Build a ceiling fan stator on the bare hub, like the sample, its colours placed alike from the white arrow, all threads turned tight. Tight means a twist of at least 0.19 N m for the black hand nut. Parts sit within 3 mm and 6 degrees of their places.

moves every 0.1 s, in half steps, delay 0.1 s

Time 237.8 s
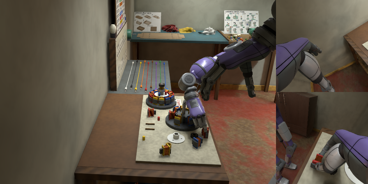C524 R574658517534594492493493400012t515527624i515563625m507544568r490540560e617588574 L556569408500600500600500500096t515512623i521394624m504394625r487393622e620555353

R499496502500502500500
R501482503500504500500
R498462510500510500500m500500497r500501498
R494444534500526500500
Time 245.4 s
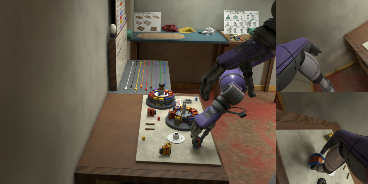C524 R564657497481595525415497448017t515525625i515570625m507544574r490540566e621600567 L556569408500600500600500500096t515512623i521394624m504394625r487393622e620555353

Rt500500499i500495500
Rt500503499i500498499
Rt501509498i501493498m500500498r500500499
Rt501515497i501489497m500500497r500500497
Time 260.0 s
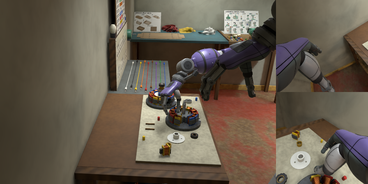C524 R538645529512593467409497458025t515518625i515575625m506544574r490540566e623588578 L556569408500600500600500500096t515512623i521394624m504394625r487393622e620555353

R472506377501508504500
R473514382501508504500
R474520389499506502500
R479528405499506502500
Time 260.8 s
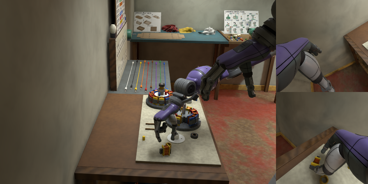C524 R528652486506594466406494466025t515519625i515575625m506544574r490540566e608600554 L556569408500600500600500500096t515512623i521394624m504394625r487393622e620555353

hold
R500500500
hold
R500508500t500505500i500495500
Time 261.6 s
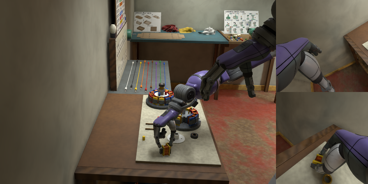C524 R528658485505594466406493467018t515524625i515570625m506544574r490540566e608602552 L556569408500600500600500500096t515512623i521394624m504394625r487393622e620555353

Rt500505500i500495500
Rt500505500i500495500
Rt500506500i500498500
Rt500504499i500497499
Rt500509497i501492498m500500499r500500499
Rt501514495i502487496m500500497r500500497
Rt501516496i503485496
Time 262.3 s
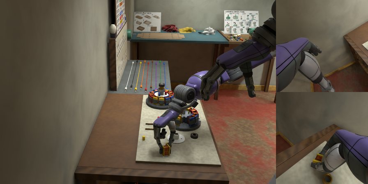C524 R528658485505594466406493467012t515527625i515566625m506544574r490540566e608602552 L556569408500600500600500500096t515512623i521394624m504394625r487393622e620555353

Rt501515496m500500497r500500497
R500500500t500510498i501490498m500500497r500500497
Rt500506498i500494498m500500497
R500492500500502500500m500500497r500500497
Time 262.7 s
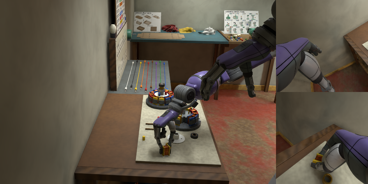C524 R528658485505594466406493467011t515528624i515565626m507544570r490540561e608602552 L556569408500600500600500500096t515512623i521394624m504394625r487393622e620555353

R502476501500506500500m500500497
R505454508500518500500m500500497r500501498
R513440522500536500500
R522438533500548500500t501509498i501492498m500501498r500501499
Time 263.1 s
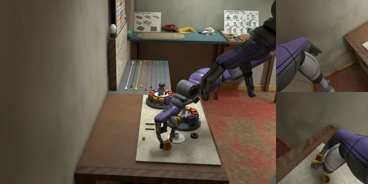C524 R528653486503594465404494473012t515527624i515565625m507544566r490541559e610602554 L556569408500600500600500500096t515512623i521394624m504394625r487393622e620555353

R529446544501556498500t501510498i501491498r500501498
R531456549501560498500t501512498i501490498m500501498
R530466551500560500500t501513497i502488497r500501498e532516512
R533474550500560500500t501514496i502486496e526516505
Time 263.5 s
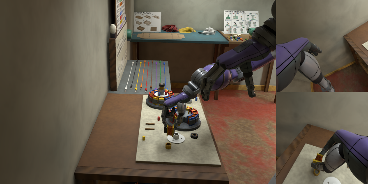C524 R533641495490594467401494513012t515528624i515565625m507545564r490542557e618605559 L556569408500600500600500500096t515512623i521394624m504394625r487393622e620555353

R533480550501560498500t501514496i502485496e523518496
R531484549501560498500e517520487
R531488549503560499500e513520481
R533492550503558499500e508520477
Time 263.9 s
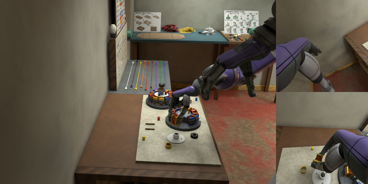C524 R540636506476593474417494555011t515528624i515565625m507545563r490543556e623609559 L556569408500600500600500500096t515512623i521394624m504394625r487393622e620555353

R533494550501560498500e506518477
R533498550501560498500e503518475
R532502552501560496500e503516475
R533508555501560496500e504516476
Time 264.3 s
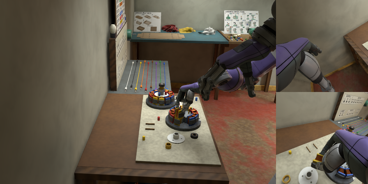C524 R547634519466593488453494588011t515528624i515565625m507545563r490543556e626613555 L556569408500600500600500500096t515512623i521394624m504394625r487393622e620555353

R530510551503556499500e523536449
R531524549501554498500e545558410
R532544548501554498500e545552410
R527556537501544496500e534534429
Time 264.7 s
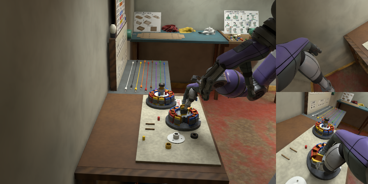C524 R553636530464593500489495599011t515528624i515565625m507545563r490543556e631620544 L556569408500600500600500500096t515512623i521394624m504394625r487393622e620555353

R514554520501524498500e527522448
R504542506503508499500e520514463
R501522498503502499500
Rt501513497i502487496m500500499
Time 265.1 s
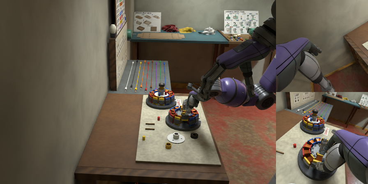C524 R557647536467594509510494599011t515528624i515565625m507545563r490543556e637626532 L556569408500600500600500500096t515512623i521394624m504394625r487393622e620555353

Rt501508498i501492497
Rt501506499i501493498m499500500
R500500500499500502500i501494499m500500502r500500501
R499502502499498504500
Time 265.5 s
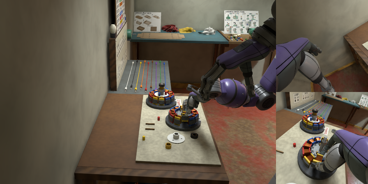C524 R557647535467594509510494599012t515528625i515565625m506545563r490543556e637626531 L556569408500600500600500500096t515512623i521394624m504394625r487393622e620555353

R501504503499498504500r500500502
R501506503
R500510500
R500512500
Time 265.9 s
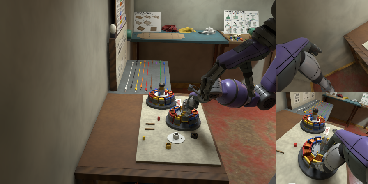C524 R556648536464593508509495599012t515528625i515566626m507545564r490543558e639626532 L556569408500600500600500500096t515512623i521394624m504394625r487393622e620555353

R501512498
R500512500
R500512500
R500510500
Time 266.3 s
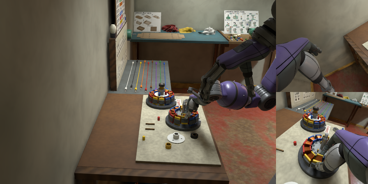C524 R556651536465593508509495599012t515528625i515566626m507545564r490543558e640627531 L556569408500600500600500500096t515512623i521394624m504394625r487393622e620555353

R500510500
R500510500
R500508500
hold
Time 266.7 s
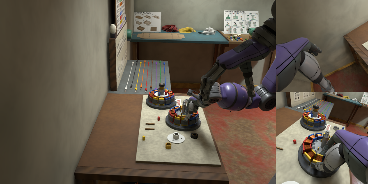C524 R556653536465593508509495599012t515528625i515566626m507545564r490543558e640627531 L556569408500600500600500500096t515512623i521394624m504394625r487393622e620555353

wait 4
Rt501505499i501494499
R500502500t500502500i500498500
Rt500499500i500501500
Rt500499500
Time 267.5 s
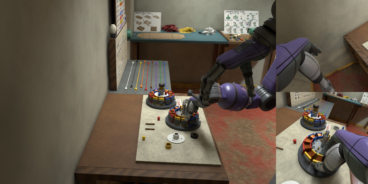C524 R556654536464593508509495599013t515527625i515566626m507545564r490543558e641627531 L556569408500600500600500500096t515512623i521394624m504394625r487393622e620555353

Rt500498500i500502500
Rt500498500i500503500
Rt500495500i500506500m500500501r500500501
Rt500494500i500510500m500499505r500498504
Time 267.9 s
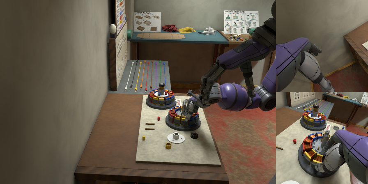C524 R556654536465593508509495599015t515525625i515566626m507545564r490543558e641627531 L556569408500600500600500500096t515512623i521394624m504394625r487393622e620555353

Ri500509500m500499507r500498506
Rt500498499i500507499m499499507
Rr500499504
Ri499499500m500500503
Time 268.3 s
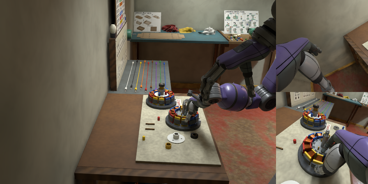C524 R556654536465593508509495599026t515519625i515577625m507544571r490541563e641627531 L556569408500600500600500500096t515512623i521394624m504394625r487393622e620555353

Ri500497501
Rm500500501
R500496500i500497500
R498484499500498500500i500497500
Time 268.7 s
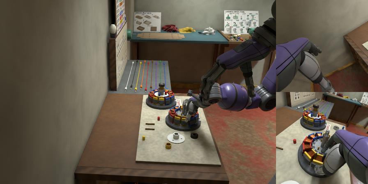C524 R556654536465593508509495599025t515520624i515576626m506544574r490540565e641627531 L556569408500600500600500500096t515512623i521394624m504394625r487393622e620555353

R496470494497494501500i500499500
R484470473497478501500
R470480449497458501500e489494513
R462496435496448501500e491494518
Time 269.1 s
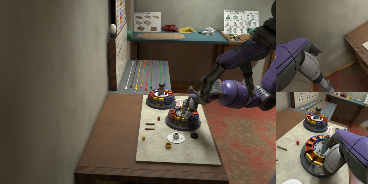C524 R556650534464593505505496600024t515520624i515574626m506544574r490540565e640627532 L556569408500600500600500500096t515512623i521394624m504394625r487393622e620555353

R462508435496442501500e494494521
R463524438496442501500e498494523
R465536443496446501500
R476538461496460501500
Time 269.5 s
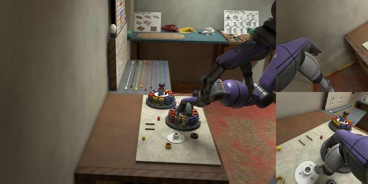C524 R548650520465593489466498594024t515520624i515574626m506544574r490540566e638625536 L556569408500600500600500500096t515512623i521394624m504394625r487393622e620555353

R488538481496474501500
R498524495
R500510500
hold
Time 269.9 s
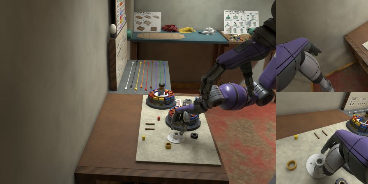C524 R543658513469593479443500582024t515520624i515574626m506544574r490540566e639625538 L556569408500600500600500500096t515512623i521394624m504394625r487393622e620555353

hold
R500510500t500501501i500497500
R498520499t500504501i500494500
R498524499
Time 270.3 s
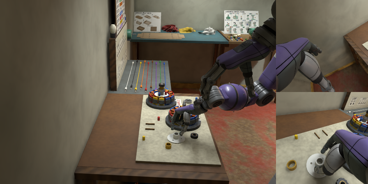C524 R543658513469593478443500582024t515520624i515574626m506544574r490540566e639625538 L556569408500600500600500500096t515512623i521394624m504394625r487393622e620555353

R500520500t500506500i500494500
R500514500t500506500i500494500
R500508500t500506500i500494500
Rt500506500i500494500
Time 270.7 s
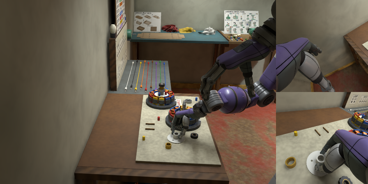C524 R543663513469593478443501582014t515526625i516566626m506544574r490540566e640625538 L556569408500600500600500500096t515512623i521394624m504394625r487393622e620555353

Rt500503499i500496499
Rt500508497i501491497m500500499r500501499
Rt501513496i502486495m500500497r500500497
Rt501516495i502485495
Rm500500497r500500497
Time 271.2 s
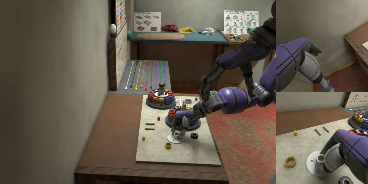C524 R543663513469593478443501582010t515528624i515563625m506544572r490540564e640625538 L556569408500600500600500500096t515512623i521394624m504394625r487393622e620555353

Rm500500497r500500497
Rt501515496m500500497
R500498500m500500497r500500497
R500486500
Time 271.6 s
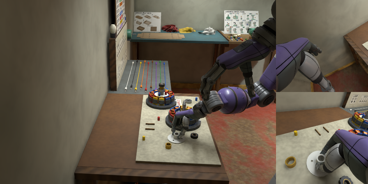C524 R543663513469593478443501582010t515528624i515563625m506544569r490540560e640625538 L556569408500600500600500500096t515512623i521394624m504394625r487393622e620555353

R499468502m500500497r500501497
R501448509502498501500e491492518
R506432519502496501500m500500497e492490529
R512422536500494500500m500500497r500501499e498486540
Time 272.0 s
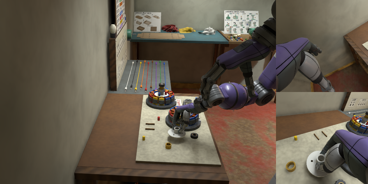C524 R543655514469593479442500582010t515528624i515563625m506544566r490541557e639624539 L556569408500600500600500500096t515512623i521394624m504394625r487393622e620555353

R518416555498494499500e504482553
R524420570498492499500e513476564
R528432582501492498500m500501499r500501499e521470571
R529442591501492498500e532464575
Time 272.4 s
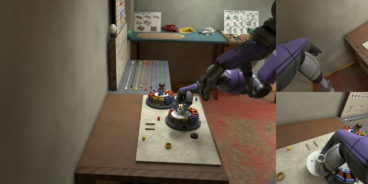C524 R548638527470592476438500579010t515528624i515563625m506544563r490542556e640621550 L556569408500600500600500500096t515512623i521394624m504394625r487393622e620555353

R531454592500492500500e542462573
R529474585500494500500
R524492570500496500500
R513510545
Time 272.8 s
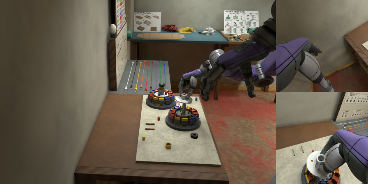C524 R554630546472593475434500576010t515528624i515563625m506545562r490543556e649613565 L556569408500600500600500500096t515512623i521394624m504394625r487393622e620555353

R507524522
R502518507
hold
hold
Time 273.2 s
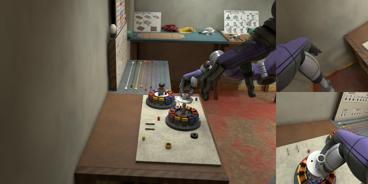C524 R556633550472593475434500575010t515528624i515563625m506545562r490543556e654611568 L556569408500600500600500500096t515512623i521394624m504394625r487393622e620555353

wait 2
R501502498
R501506498
R500510500
R500510500
